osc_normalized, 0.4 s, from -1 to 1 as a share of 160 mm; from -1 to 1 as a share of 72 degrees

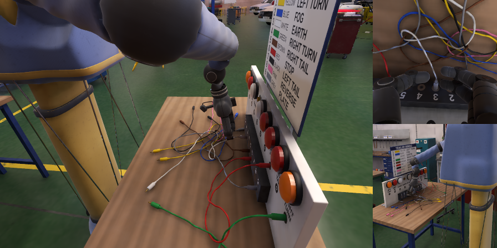R 669 -117 69, 25 1 -97, -2 100 0, 21, tips 0 -22 159, 15 21 160, -15 21 160. Base. Camera 625 -798 538, -16 83 -53, 99 16 -6

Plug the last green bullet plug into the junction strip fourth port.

[-0.309, -0.353, 0.031, -0.002, 0.003, 0.333, 0.72, 0.000, 0.000, 0.000, 0.000, 0.000, 0.000, 0.000, 0.000, 0.000, 0.001, 0.000, 0.001]
